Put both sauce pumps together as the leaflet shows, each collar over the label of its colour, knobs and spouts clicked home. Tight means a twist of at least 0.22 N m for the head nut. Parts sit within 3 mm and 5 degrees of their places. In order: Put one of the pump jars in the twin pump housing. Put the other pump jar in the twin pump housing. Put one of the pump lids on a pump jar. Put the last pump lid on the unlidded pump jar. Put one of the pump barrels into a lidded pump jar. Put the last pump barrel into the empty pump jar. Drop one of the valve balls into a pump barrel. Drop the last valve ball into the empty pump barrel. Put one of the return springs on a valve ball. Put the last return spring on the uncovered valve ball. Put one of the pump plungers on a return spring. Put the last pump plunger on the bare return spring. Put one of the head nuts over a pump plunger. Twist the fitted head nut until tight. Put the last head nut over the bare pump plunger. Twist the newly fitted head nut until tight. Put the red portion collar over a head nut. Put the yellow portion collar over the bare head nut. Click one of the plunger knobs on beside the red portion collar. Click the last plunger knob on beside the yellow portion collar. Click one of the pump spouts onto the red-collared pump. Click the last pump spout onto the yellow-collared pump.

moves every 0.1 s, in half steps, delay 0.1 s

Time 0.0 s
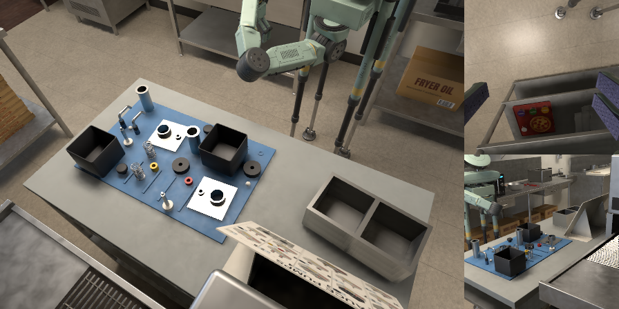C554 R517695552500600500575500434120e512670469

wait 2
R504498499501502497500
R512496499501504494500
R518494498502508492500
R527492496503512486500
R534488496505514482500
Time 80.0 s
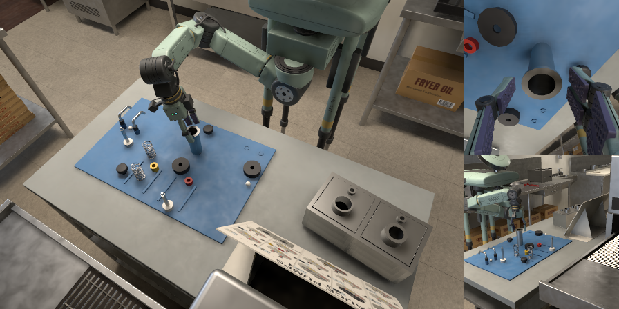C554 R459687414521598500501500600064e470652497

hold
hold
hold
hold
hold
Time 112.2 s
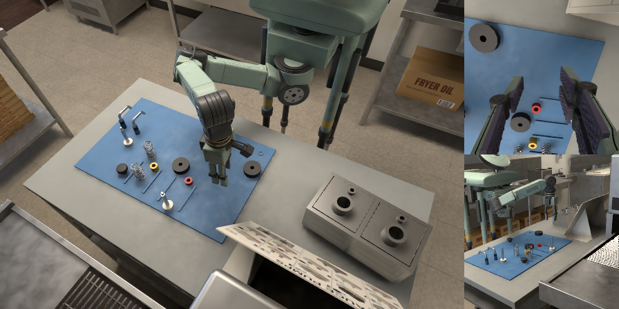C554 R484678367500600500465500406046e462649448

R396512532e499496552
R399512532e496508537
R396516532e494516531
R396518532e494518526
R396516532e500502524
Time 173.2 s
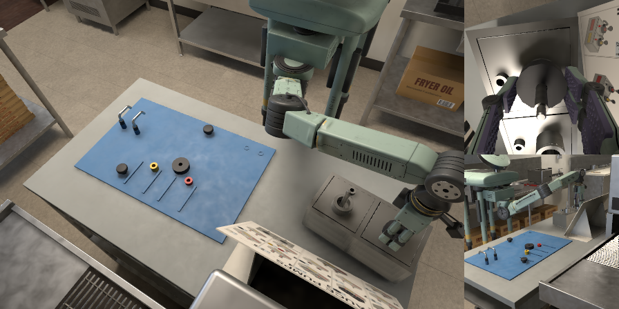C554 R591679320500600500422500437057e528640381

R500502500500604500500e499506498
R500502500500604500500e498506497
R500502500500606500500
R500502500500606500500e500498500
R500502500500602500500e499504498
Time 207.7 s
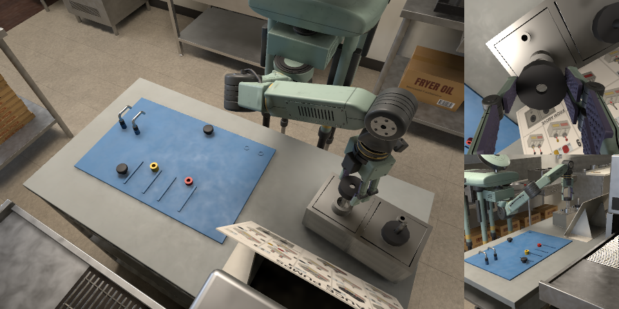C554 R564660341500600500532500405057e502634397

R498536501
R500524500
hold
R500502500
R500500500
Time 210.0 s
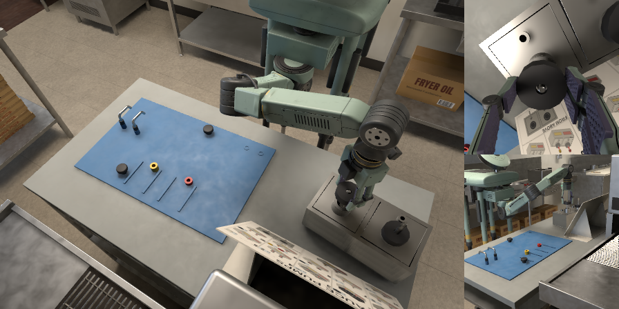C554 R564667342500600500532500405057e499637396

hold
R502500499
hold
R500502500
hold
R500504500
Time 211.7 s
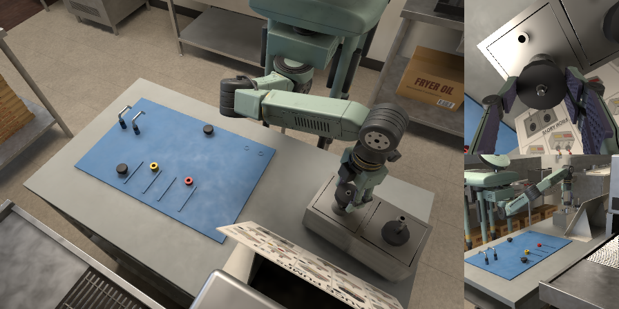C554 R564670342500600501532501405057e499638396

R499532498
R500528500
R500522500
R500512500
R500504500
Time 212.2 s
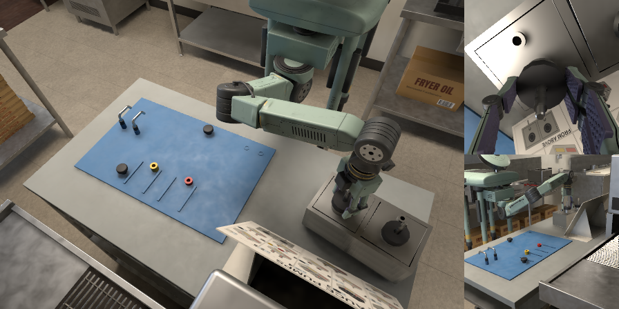C554 R564678341500600501532501405057e496641395

hold
hold
R500504500501540502500e501502497
R500504500501582502500e500500500
R500504500501600502500e501494504
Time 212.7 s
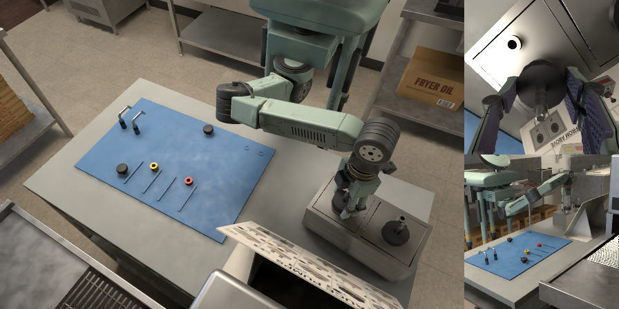C554 R564679341500600500514500401056e496642395

R500504500501604502500e501498502
R500504500501604502500e501498502
R500504500501602502500e501502497
R500504500501602502500e500500500
R500504500501602502500e501502497
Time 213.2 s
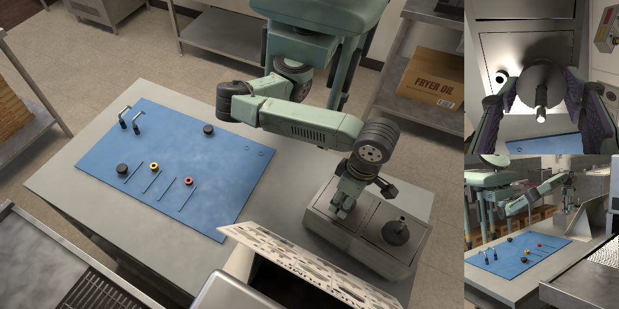C554 R564679341500600501428500431056e496641396

R500504500501602502500e501498502
R500504500501602502500e501504497
R500504500501602502500e502500499
R500504500501602502500e502502496
R500502500501602502500e502500499
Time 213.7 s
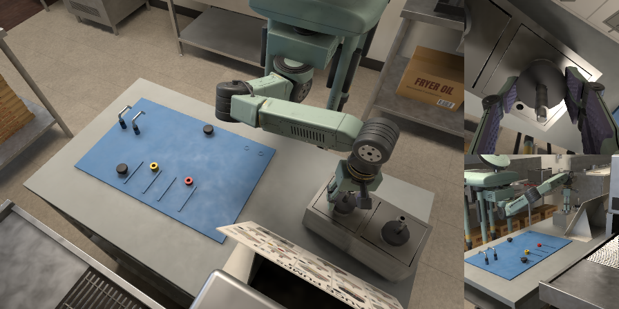C554 R564679341500600500401500516056e496641396

R500502500501602502500e502504496
R500502500501602502500e504496499
R500502500502602503500e503500498
R500502500502602503500e503498498
R500502500501600502500e502504496
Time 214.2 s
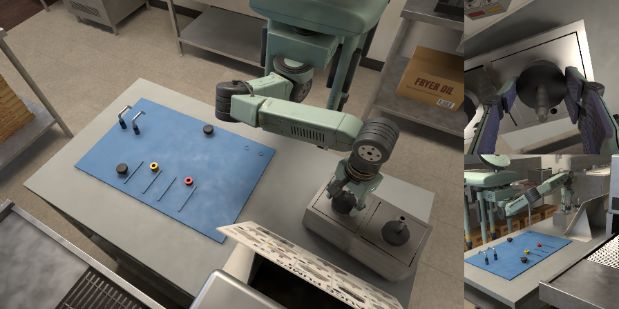C554 R564679341500600500455500589056e496641396

R500502500501602502500
R500502500503594501500
R500502500503560501500
R500502500503522501500
hold
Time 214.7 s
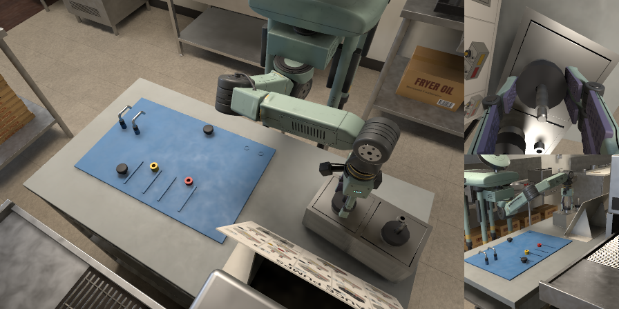C554 R564679341500600500526500597057e497637398

hold
R500502500503500501516
hold
hold
hold
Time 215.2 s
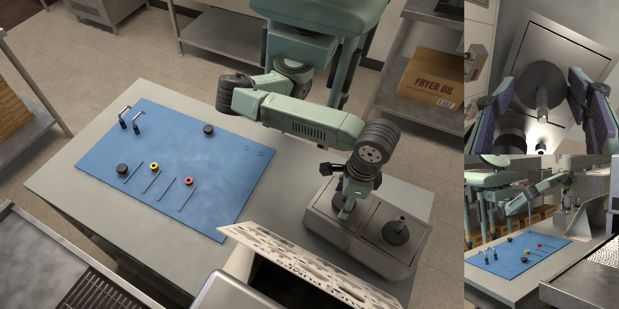C554 R564679341499600501527499596069e497637398

R500500500500492500500
R500500500500456500500e495522486
R500500500500416500500
R500500500502398499500
R500500500502396499500
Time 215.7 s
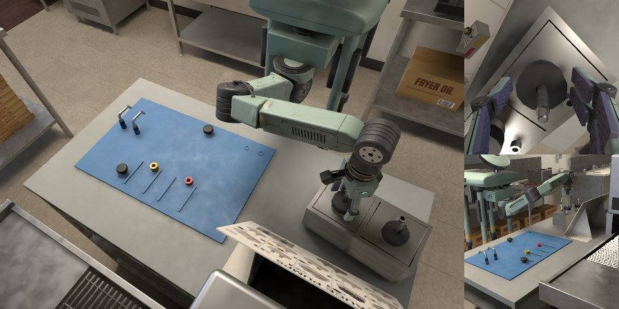C554 R564679341499600501485499599073e496641395

R500500500499396498500
R500500500499394498500e500538478
R500500500500394500500
R500502500500394500500e503508493
R500502500500396500500e501496502
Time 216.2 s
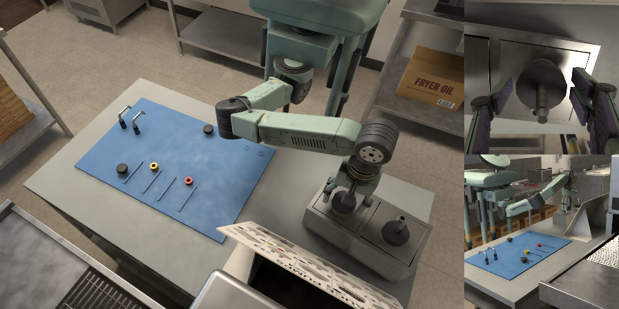C554 R564679341500600501410499543073e496650390

R498500501500394500500e501490504
R500500500502392499500
R500500500502394499500e501496502
R502500499500394500500
R500498500500394500500e500498500
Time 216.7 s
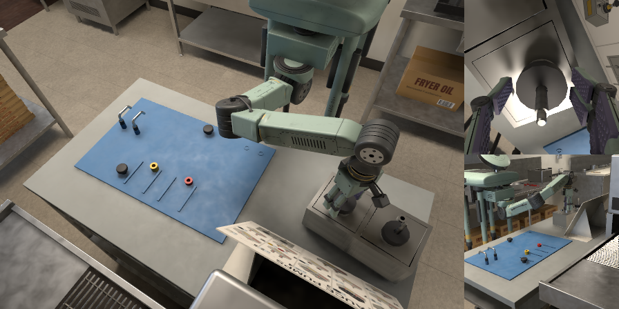C554 R564679341499600501414500448073e496650390

R500500500502396499500e498498501
R498500501502396499500e498494504
R500500500500394500500e498498504
R500500500499392498500e499504498
R500500500502396499500e500500500
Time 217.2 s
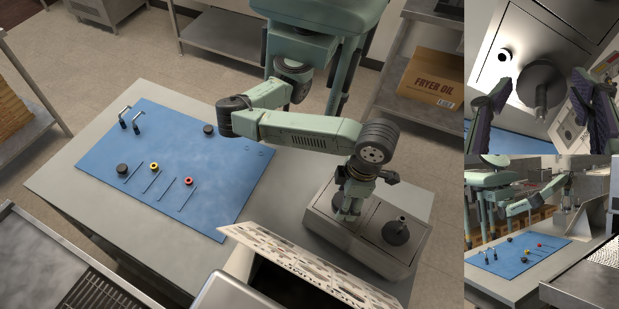C554 R564679341499600500495500400073e496649391

R500500500502394499500
R500500500500392500500e501498502
R500502500500392500500e498500501
R500500500500392500500e499490506
R502500499502392499500
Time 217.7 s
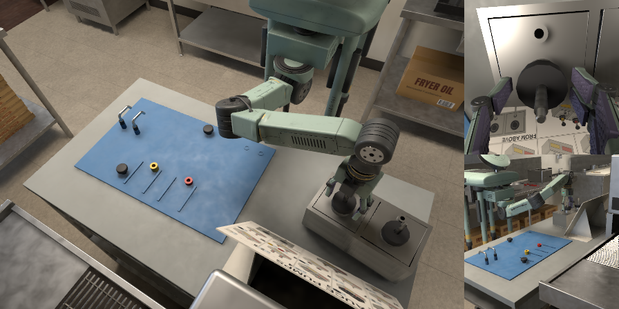C554 R564679342499600501580501440073e496650390

R500500500502396499500e500500500
R500500500502402499500e498496504
R498500501500436500500
R500500500
hold
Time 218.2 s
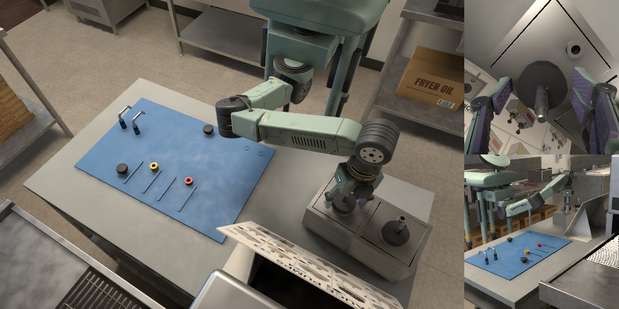C554 R564679342499600501599500512073e496650390

R500500500500500500475
hold
hold
hold
hold
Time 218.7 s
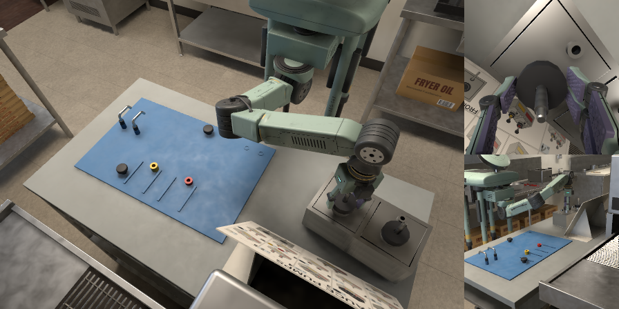C554 R564679341499600501599500513058e496650390

hold
hold
hold
hold
hold
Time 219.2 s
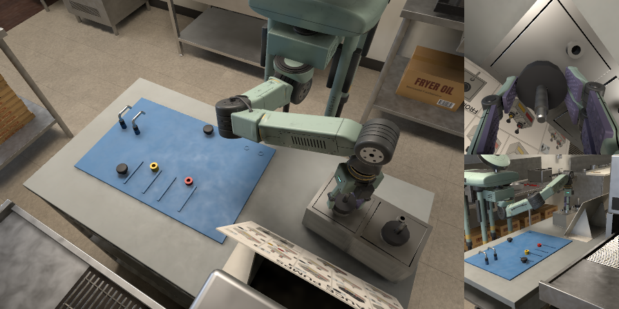C554 R564679341499600501599500513057e496650390

R500502500500508500500
R500502500500544500500
R500502500500582500500
R500502500498602501500
R500502500498606501500
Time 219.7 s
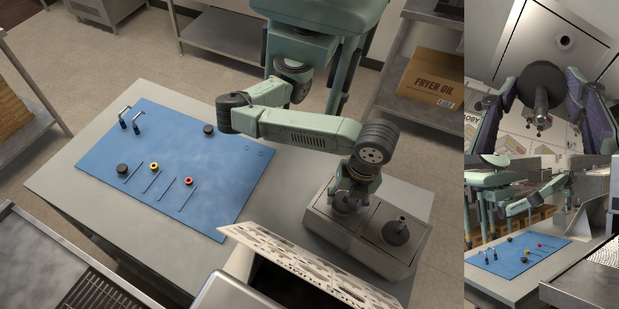C554 R564679341500600501596501472057e496647392

R500502500498606501500
R500502500499606503500e502484511
R500500500499606503500e502494503
R499500498500606500500e500500500
R500500500500606500500e501496502
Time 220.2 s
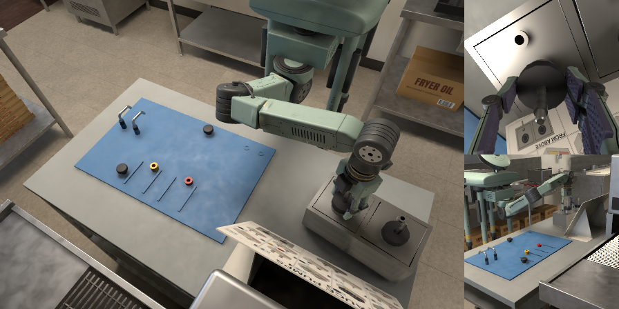C554 R564679341500600501531501405057e496641395

R500500500499608503500e502500499
R500500500501606502500e502498499
R500500500500606500500e500500500
R500500500498606501500e499504498
R500500500499608503500e501502497
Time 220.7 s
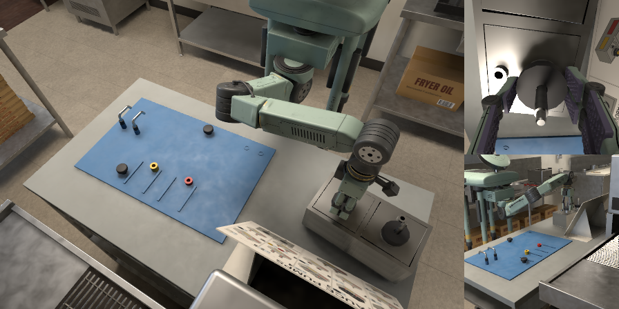C554 R564679341500600501438501422057e496641396

R500500500499606503500e501502497
R500500500499606503500e501496502
R500500500499606503500e503498501
R500500500499606503500e504494502
R500500500499606503500e503498501
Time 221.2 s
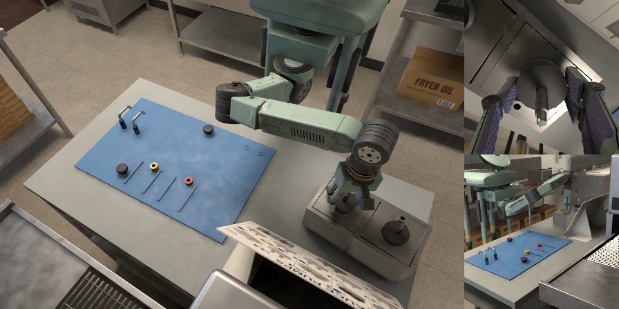C554 R564679341500600501400500508057e496642395

R500500500499606503500e503494501
R500500500502604503500e503498498
R500500500502606503500e504496499
R500500500501608502500e504506495
R498500501501606502500e504498499
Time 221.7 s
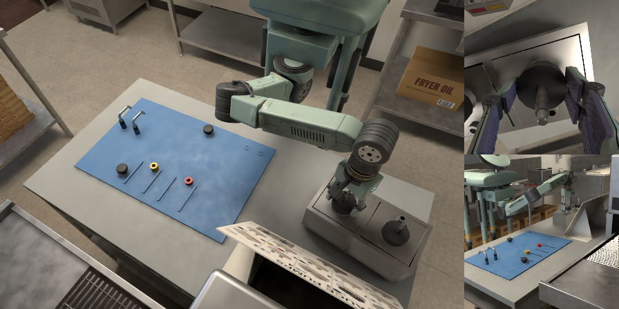C554 R564679341500600500452500588057e496641396

R500498500503606501500
R500498500503598501500
R500498500503564501500
R500498500501524502500
hold
